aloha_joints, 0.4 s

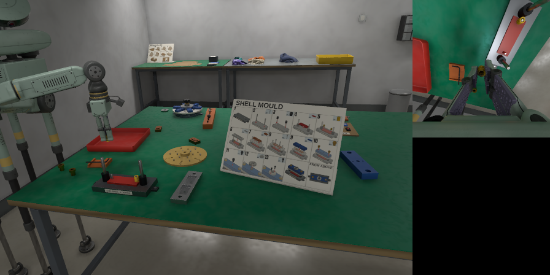R joints 73 102 -75 114 -72 98 22, 638 -100 177, 0 0 -100, 37 -93 0, 13. Torso joints 607. Base. Camera 1295 -928 552, -27 88 -38, 96 28 -5
[1.278, 1.786, -1.310, 1.998, -1.262, 1.707, 0.387, 0.11, 0.607, 0.000, 0.000, 0.000]

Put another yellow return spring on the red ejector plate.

[1.277, 1.786, -1.311, 1.997, -1.262, 1.707, 0.388, 0.00, 0.607, 0.011, -0.042, 0.022]
